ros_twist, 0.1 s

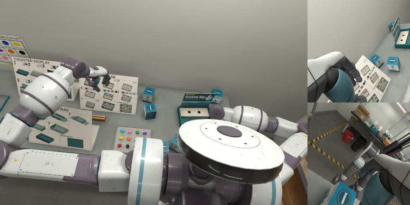R 312 -161 172, 1 17 -98, -100 6 0, 99, tips 21 -2 153, 29 118 154, 6 118 154. L 501 480 415, 0 0 -100, -87 50 0, 37, tips 22 -29 153, 30 -87 155, 6 -87 155. Base. Camera -183 210 1269, 58 -3 -81, 8 -99 9

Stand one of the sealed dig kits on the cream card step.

right_twist: {linear: {x: 0.028, y: -0.006, z: -0.188}, angular: {x: 0.00, y: 0.00, z: 0.09}}
right_gripper: {position: 0.091}
right_thumb: {thumb_x: 0.000, thumb_y: 0.020, thumb_z: 0.000}
right_index: {index_x: 0.000, index_y: -0.020, index_z: 0.000}
right_middle: {middle_x: 0.000, middle_y: -0.030, middle_z: 0.000}
left_twist: {linear: {x: 0.000, y: 0.000, z: 0.000}, angular: {x: 0.00, y: 0.00, z: 0.00}}
left_gripper: {position: 0.037}
left_thumb: {thumb_x: 0.000, thumb_y: 0.000, thumb_z: 0.000}
left_index: {index_x: 0.000, index_y: 0.000, index_z: 0.000}
left_middle: {middle_x: 0.000, middle_y: 0.000, middle_z: 0.000}
cmd_vel: {linear: {x: 0.000, y: 0.000}, angular: {z: 0.00}}
